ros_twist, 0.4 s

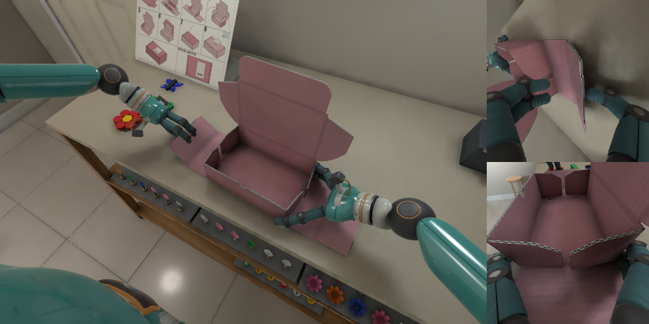R 512 -104 783, 9 87 -48, 99 -11 0, 126, tips 0 -88 137, 12 84 140, -12 81 142. L 521 213 799, 12 -72 -68, 26 68 -68, 48, tips 0 33 129, 12 -32 131, -12 -32 131. Base. Camera 206 -155 1320, 49 31 -81, 48 -87 -4

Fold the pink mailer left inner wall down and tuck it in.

right_twist: {linear: {x: 0.000, y: 0.000, z: -0.001}, angular: {x: 0.00, y: 0.00, z: 0.00}}
right_gripper: {position: 0.126}
right_thumb: {thumb_x: 0.000, thumb_y: 0.000, thumb_z: 0.000}
right_index: {index_x: 0.000, index_y: -0.001, index_z: 0.000}
right_middle: {middle_x: 0.000, middle_y: 0.002, middle_z: -0.001}
left_twist: {linear: {x: -0.009, y: -0.071, z: 0.053}, angular: {x: -0.47, y: 0.04, z: -0.11}}
left_gripper: {position: 0.048}
left_thumb: {thumb_x: 0.000, thumb_y: 0.000, thumb_z: 0.000}
left_index: {index_x: 0.000, index_y: 0.000, index_z: 0.000}
left_middle: {middle_x: 0.000, middle_y: 0.000, middle_z: 0.000}
cmd_vel: {linear: {x: 0.000, y: 0.000}, angular: {z: 0.000}}
